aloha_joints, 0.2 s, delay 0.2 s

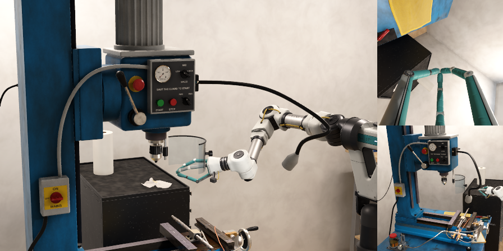R joints 55 93 -90 122 -7 -79 113, 503 -665 1149, 59 -76 -27, 25 -15 96, 3, tips 0 -8 199, 6 4 199, -7 4 199. Torso joints 481. Base. Camera 1824 1407 1847, -54 -82 -19, -83 55 1
[0.959, 1.626, -1.573, 2.131, -0.125, -1.382, 1.969, 0.02, 0.000, -0.008, 0.199, 0.006, 0.004, 0.199, -0.007, 0.004, 0.199, 0.481, 0.000, 0.000, 0.000]

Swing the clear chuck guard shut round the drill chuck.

[0.910, 1.488, -1.591, 1.988, -0.501, -1.351, 1.960, 0.02, 0.000, -0.007, 0.199, 0.007, 0.004, 0.200, -0.007, 0.004, 0.199, 0.481, 0.000, 0.000, 0.000]
